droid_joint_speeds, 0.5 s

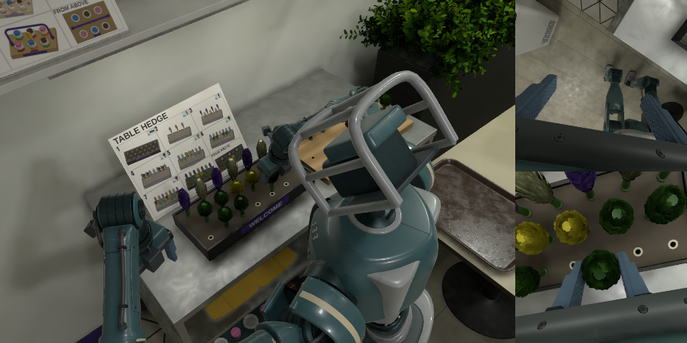R joints 81 57 -78 131 69 -96 88, 404 -219 985, 33 -10 -94, -29 -96 0, 42. L joints 129 64 -94 110 117 -112 50, 361 297 1183, 1 0 -100, 0 -100 0, 110. Torso joints 398. Base. Camera -81 519 1897, 41 -57 -71, -84 -53 -6

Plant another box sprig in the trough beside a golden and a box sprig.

[-0.04, 0.01, -0.02, -0.01, -0.05, 0.03, -0.01, 0.74, 0.00, 0.00, 0.00, 0.00, 0.00, 0.00, 0.00, 0.00, 0.000, 0.000, 0.000, 0.000]
